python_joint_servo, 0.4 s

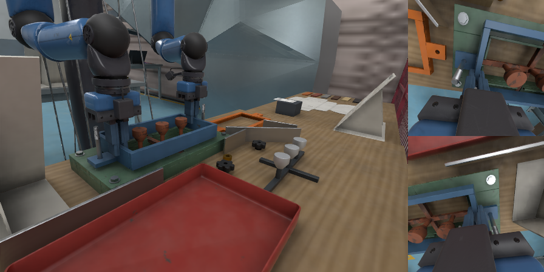R joints 0 -11 106 0 -94 5, 365 -217 78, -1 0 -100, -8 -100 0, 10. L joints -29 -9 104 0 -95 24, 343 72 79, 0 0 -100, -9 -100 0, 10. Torso joints 815. Base. Camera 754 -464 279, -52 78 -36, 82 57 5
right.servo_j([0.003, -0.201, 1.846, -0.001, -1.649, 0.082])
right.gripper.move(0.010)
left.servo_j([-0.501, -0.161, 1.812, 0.002, -1.652, 0.416])
left.gripper.move(0.010)
torso.move(0.815)
base.move(0.000, 0.000, 0.000)

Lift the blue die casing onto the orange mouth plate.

right.servo_j([0.002, -0.191, 2.024, -0.002, -1.831, 0.080])
right.gripper.move(0.000)
left.servo_j([-0.502, -0.154, 1.991, -0.001, -1.833, 0.417])
left.gripper.move(0.000)
torso.move(0.816)
